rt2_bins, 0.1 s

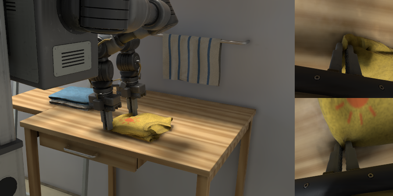R 367 18 19, 9 -6 -99, 8 -99 7, 9. L 530 35 20, 6 -9 -99, 8 -99 9, 8. Base. Camera -528 -834 524, 76 57 -31, 61 -79 3

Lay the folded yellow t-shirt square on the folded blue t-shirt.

0 128 127 128 128 128 128 242 128 128 128 128 128 128 243 128 128 128
